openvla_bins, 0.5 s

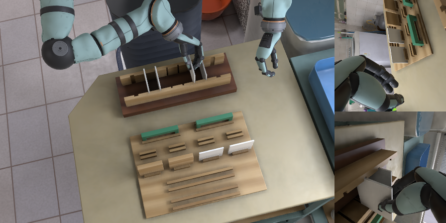R 74 -138 1276, 10 91 39, 96 -19 21, 0, tips 13 34 106, 17 46 105, 4 44 104. L 298 -121 1194, 47 62 63, 60 -74 28, 12, tips 13 -27 105, 17 -51 105, 4 -52 105. Base. Camera 1232, -5 -39 -92

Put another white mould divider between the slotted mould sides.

129 134 143 128 128 128 0 128 128 128 128 128 128 128 128 128 128 128 128 128 128 128 40 128 128 128 128 128 128 128 128 128 128 128 128
